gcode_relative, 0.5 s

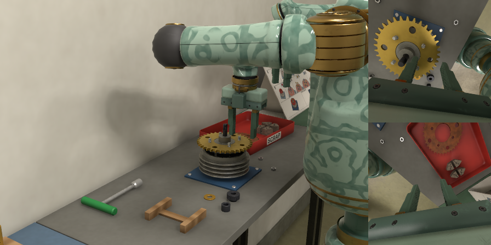R 358 -295 1052, 0 0 -100, 87 -50 0, 45. L 337 0 976, 0 0 -100, -100 -8 0, 49. Base. Camera -196 1081 1402, 53 -79 -32, -83 -56 0

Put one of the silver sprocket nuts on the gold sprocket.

T1 G91 G1 X33.0 Y47.9 Z-33.7 A0.0 B0.1 C8.6 S23.5
T2 G91 G1 X2.6 Y30.4 Z52.9 A0.1 B0.0 C4.4 S49.4
